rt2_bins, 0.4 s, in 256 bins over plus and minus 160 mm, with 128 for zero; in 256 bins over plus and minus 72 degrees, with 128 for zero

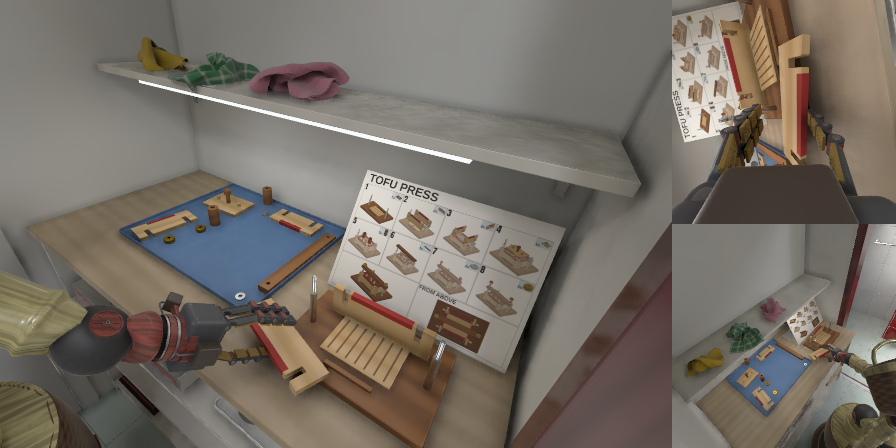R 505 -236 60, 83 -15 -54, -53 8 -84, 71. Base. Camera 278 -572 554, 64 56 -52, 69 -72 6

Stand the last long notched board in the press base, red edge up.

0 129 128 132 128 128 128 218 128 128 128
